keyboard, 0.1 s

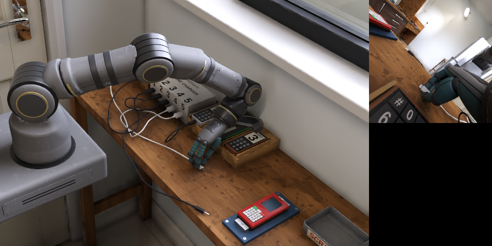R 83 874 1002, -24 94 -23, -70 -33 -64, 10, tips 12 29 104, 18 52 105, 4 52 106. Base. Camera 1689, 3 60 80, 100 -5 0

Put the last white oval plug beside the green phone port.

> a2 r1 s1 i2 e1 l1 z2
